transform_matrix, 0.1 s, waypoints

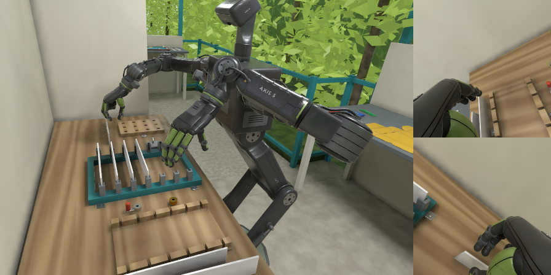R 474 -277 976, 1 -1 -100, 100 0 1, 23, tips 15 28 125, 24 65 125, 6 66 126, -10 40 66, -21 39 60. L 348 338 1106, 0 0 -100, -97 -25 0, 96, tips 15 12 123, 21 -106 124, 4 -106 125, -13 -107 122, -28 -104 102. Base. Camera 547 893 1434, -37 -82 -43, -92 38 7
right matrix: 0.000 1.000 0.006 0.474 1.000 0.001 -0.009 -0.277 -0.009 0.006 -1.000 0.976; gripper: 0.023; thumb: 0.015 0.028 0.125; index: 0.024 0.065 0.125; middle: 0.006 0.066 0.126; ring: -0.010 0.040 0.066; little: -0.021 0.039 0.060
left matrix: 0.250 -0.968 -0.003 0.348 -0.968 -0.250 -0.001 0.338 0.000 0.003 -1.000 1.106; gripper: 0.096; thumb: 0.015 0.012 0.123; index: 0.021 -0.106 0.124; middle: 0.004 -0.106 0.125; ring: -0.013 -0.107 0.122; little: -0.028 -0.104 0.102
base: 0.000 0.000 0.000

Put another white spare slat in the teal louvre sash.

right matrix: -0.034 0.998 0.051 0.491 0.998 0.036 -0.043 -0.348 -0.044 0.049 -0.998 0.975; index: 0.024 0.066 0.126; middle: 0.006 0.067 0.125; little: -0.021 0.039 0.059
left matrix: 0.245 -0.970 -0.006 0.348 -0.970 -0.244 -0.003 0.338 0.001 0.006 -1.000 1.106
base: 0.000 -0.001 0.000
